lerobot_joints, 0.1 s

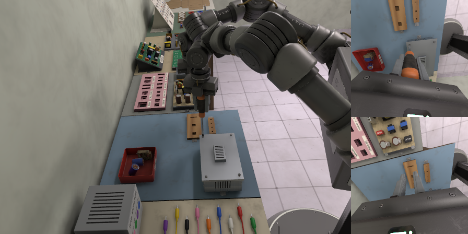R joints 121 15 -132 69 -69 39 36, 637 -248 171, 1 0 -100, -97 -25 -1, 20. L joints 132 -13 -130 75 -51 51 -94, 545 -32 214, 0 0 -100, -100 9 0, 29. Torso joints 627. Camera 360 726 782, 28 -74 -61, -95 -29 -10
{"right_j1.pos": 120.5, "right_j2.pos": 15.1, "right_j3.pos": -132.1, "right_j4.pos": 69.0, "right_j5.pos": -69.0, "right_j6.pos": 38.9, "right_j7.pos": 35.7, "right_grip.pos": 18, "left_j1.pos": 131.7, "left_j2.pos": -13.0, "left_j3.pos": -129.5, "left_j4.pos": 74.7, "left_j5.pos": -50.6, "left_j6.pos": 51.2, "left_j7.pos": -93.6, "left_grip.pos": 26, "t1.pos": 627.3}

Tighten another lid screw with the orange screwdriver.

{"right_j1.pos": 120.4, "right_j2.pos": 15.0, "right_j3.pos": -132.2, "right_j4.pos": 68.8, "right_j5.pos": -68.9, "right_j6.pos": 39.0, "right_j7.pos": 35.5, "right_grip.pos": 18, "left_j1.pos": 131.4, "left_j2.pos": -12.9, "left_j3.pos": -129.7, "left_j4.pos": 75.1, "left_j5.pos": -50.0, "left_j6.pos": 50.7, "left_j7.pos": -123.6, "left_grip.pos": 0, "t1.pos": 627.5}
